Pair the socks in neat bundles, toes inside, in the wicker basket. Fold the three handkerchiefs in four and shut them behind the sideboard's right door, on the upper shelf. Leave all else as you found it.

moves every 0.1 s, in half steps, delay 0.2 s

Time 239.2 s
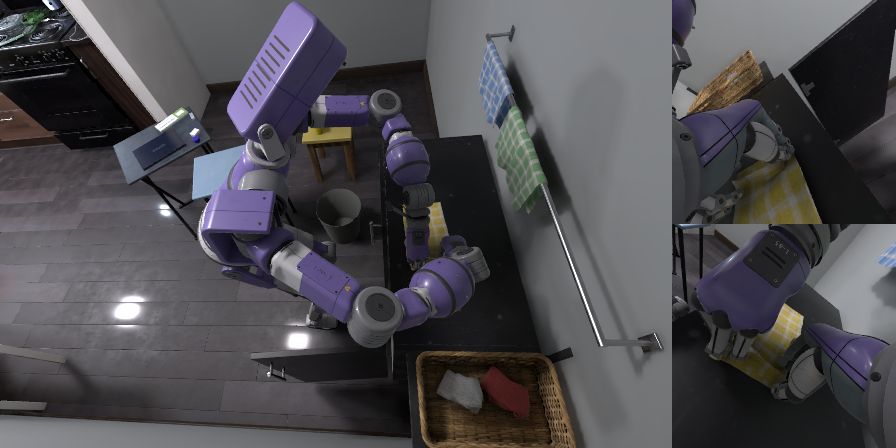C558 R552732351500600500504500600030t515524624i521570625m504569625r487570621e497658290 L527733353500600500504500600000t512457625i522454624m504449626r487453622e513664446

R500482500
R500480500
R500480500e498484495
R500482500e501486498
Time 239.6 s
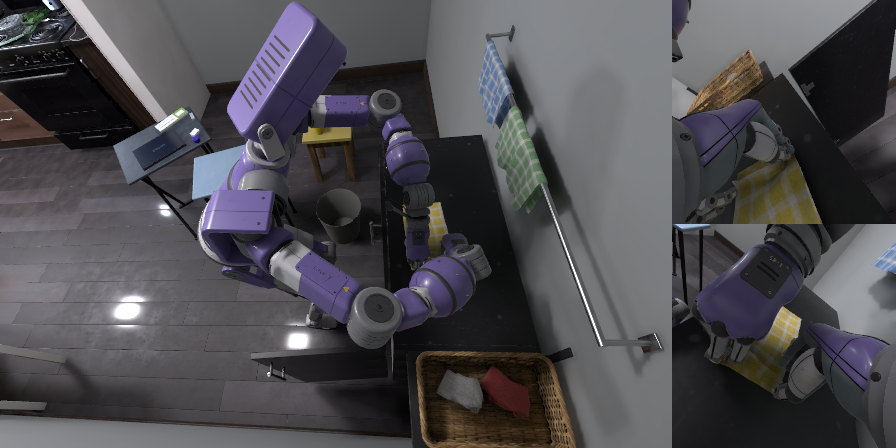C558 R552728352500600500504500600030t515524624i521570625m504569625r487570621e497656289 L527733353500600500504500600000t512457625i522454624m504449626r487453622e513664446

R500490500e497492497
R500496500e500498500
hold
hold
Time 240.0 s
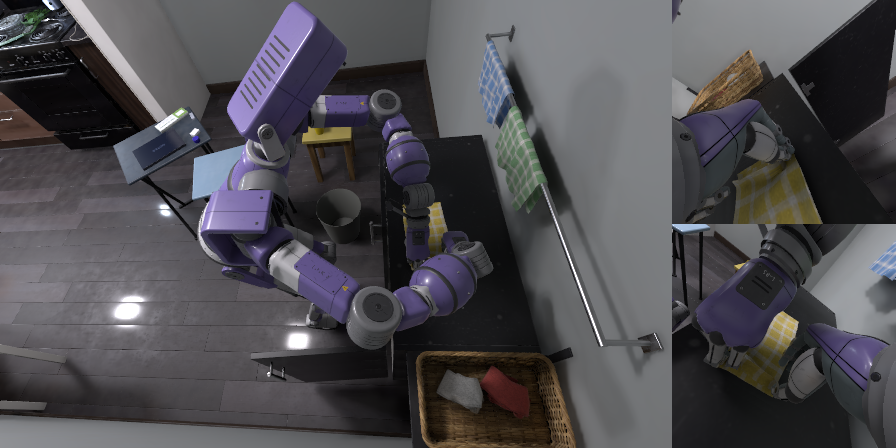C558 R552726352500600500504500600030t515524624i521570625m504569625r487570621e497654289 L527733353500600500504500600000t512457625i522454624m504449626r487453622e513664446

hold
hold
R499506502
R500512506
R499518508
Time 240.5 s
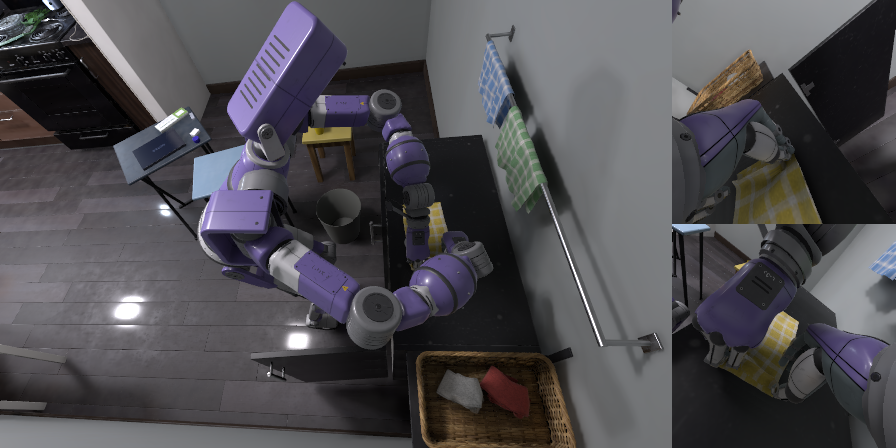C558 R552727352500600500504500600030t515524624i521570625m504569625r487570621e497654289 L527733353500600500504500600000t512457625i522454624m504449626r487453622e513664446

R497522507
R499526504
R501526503
R500522500
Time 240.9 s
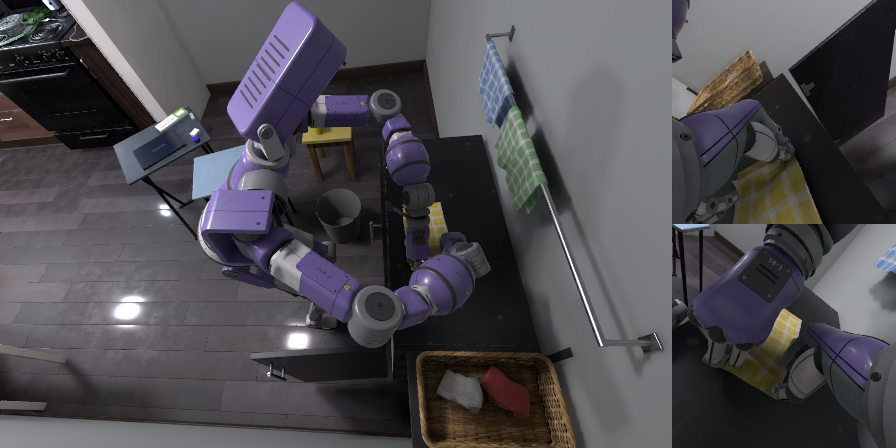C558 R552731353500600500504500600030t515524624i521570625m504569625r487570621e497657290 L527733353500600500504500600000t512457625i522454624m504449626r487453622e513664446

R500516500
hold
hold
hold
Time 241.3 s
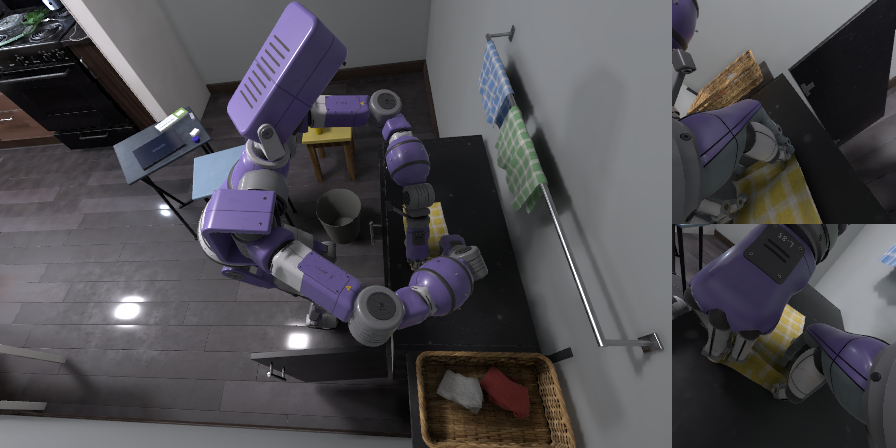C558 R552734353500600500504500600030t515524624i521569625m504569625r487570621e497659291 L527733353500600500504500600000t512457625i522454624m504449626r487453622e513664446

Ri501499501
Rt500503500m500498501r500497500
R499502502t500505500i500496500m500496500r500495500
R499504504i500494500m500495500
R500504504t500504500m500495500r500495500
R500502504500500500500t500504500i500495500m500495500r500495500
R500502504i500495500m500495500r500495500
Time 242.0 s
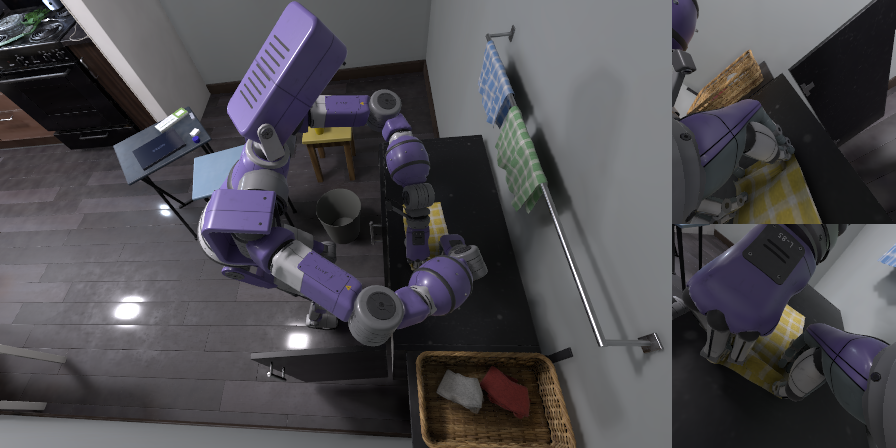C558 R552734354500600500504500600021t515529624i521565625m504565625r487565621e498659292 L527733353500600500504500600000t512457625i522454624m504449626r487453622e513664446

R500504506t500504500i500495500m500495500r500495500
R500502506t500504500i500495500m500495500r500495500
R500502504t500504500i500495500m500495500r500495500e505494504
R500504504t500504500i500495500m500495500r500495500
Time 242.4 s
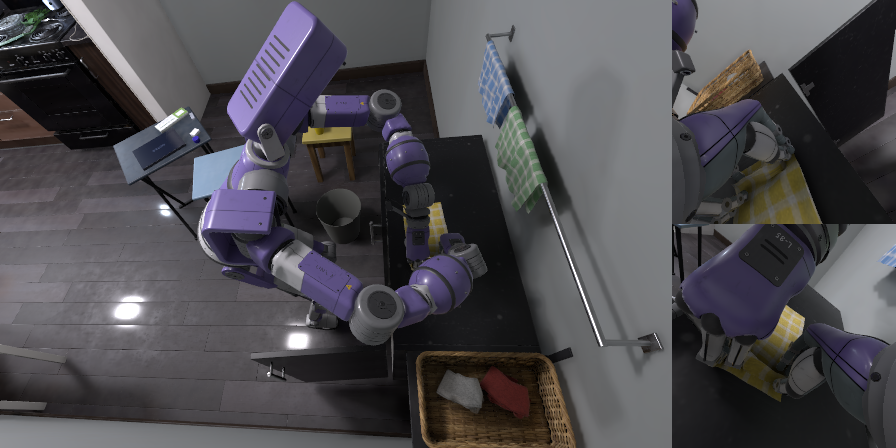C558 R552734355500600500504500600010t515533624i521558625m504558625r487558622e498659292 L527733353500600500504500600000t512457625i522454624m504449626r487453622e513664446

R500502506t500504500i500495500m500495500r501495500
R500502506t500505500i500495500m500495500r501495500
R500504504t500506500i500494499m500495500r500495500
R501504503t500507500m500495500r500496500
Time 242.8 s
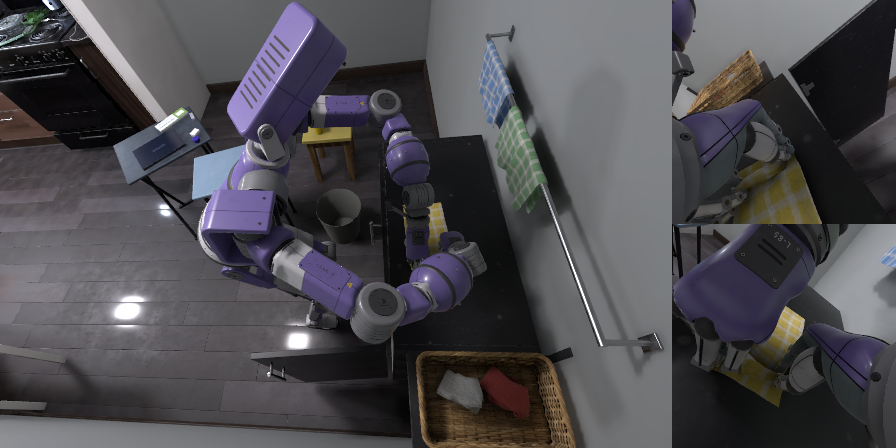C558 R552734356500600500504500600001t515537625i521553626m504552626r488552622e499658293 L527733353500600500504500600000t512457625i522454624m504449626r487453622e513664446

Rt500509497i499494498m500497499
Rt501518493i499489495m501495497
Rt502526489i498484493m501492495
R500504500t503528489i498484493m501492496
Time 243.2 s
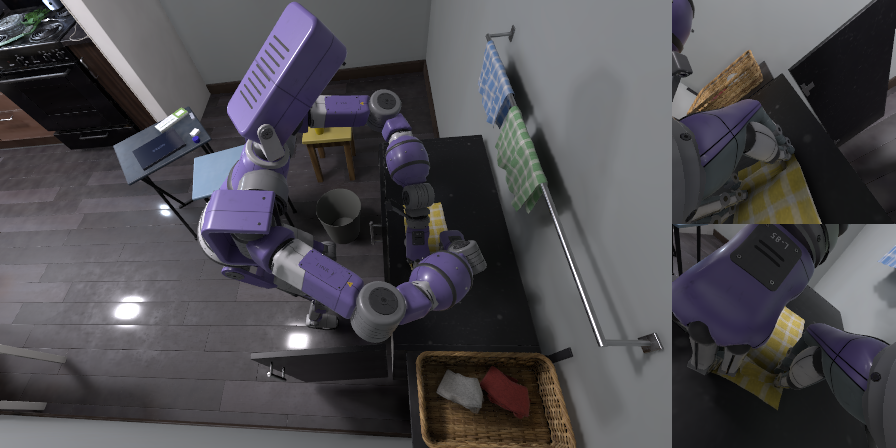C558 R552734357500600500504500600000t515537626i521551626m504549626r488548622e499658293 L527733353500600500504500600000t512457625i522454624m504449626r487453622e513664446

hold
hold
R501494503 L500492504498500499500
R500484506497500501500t504525490 L500484511496500500500
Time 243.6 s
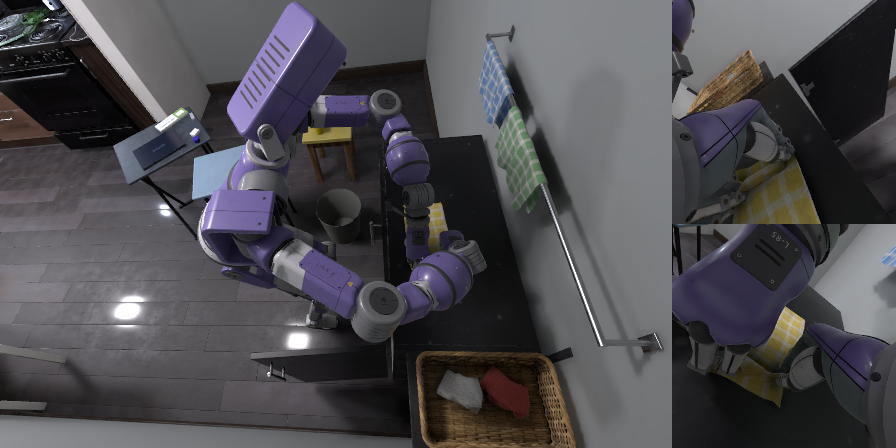C558 R552734357500600500504500600000t513539625i517552626m504549625r488547622e499659293 L527733353500600500504500600000t512457625i522454624m504449626r487453622e513664446

R500474511494500500500 L502474518493500502500
R501468515494500500500 L502470522493500502500
R503464520494500500500 L503468527494500500500
R502468522493500502500 L501470526494500500500
